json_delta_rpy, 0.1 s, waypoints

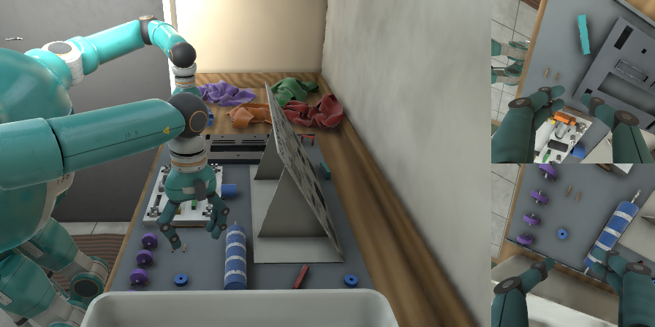R 499 -320 133, 0 -1 -100, 87 50 -1, 56, tips 0 -37 146, 12 36 146, -12 36 147. L 432 207 94, 2 -6 -100, 92 39 0, 24, tips 0 20 145, 12 -21 147, -12 -20 147. Base. Camera 584 -901 606, 1 87 -49, 100 -2 0

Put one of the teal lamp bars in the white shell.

{"right": {"position": {"x": 0.4, "y": -0.2, "z": -0.3}, "rotation": {"roll": 0.1, "pitch": 0.1, "yaw": 0.7}, "grip": 0.45, "thumb": {"thumb_x": 0.0, "thumb_y": -0.8, "thumb_z": -0.3}, "index": {"index_x": 0.0, "index_y": 0.1, "index_z": -0.1}, "middle": {"middle_x": 0.0, "middle_y": -0.1, "middle_z": -0.1}}, "left": {"position": {"x": -18.7, "y": 80.3, "z": -15.0}, "rotation": {"roll": 2.9, "pitch": 1.5, "yaw": 13.2}, "grip": 0.20, "thumb": {"thumb_x": 0.0, "thumb_y": 0.9, "thumb_z": 0.3}, "index": {"index_x": 0.0, "index_y": 0.0, "index_z": 0.2}, "middle": {"middle_x": 0.0, "middle_y": -0.5, "middle_z": 0.2}}, "base": {"forward": -0.1, "left": -0.4, "turn_left": 0.0}}
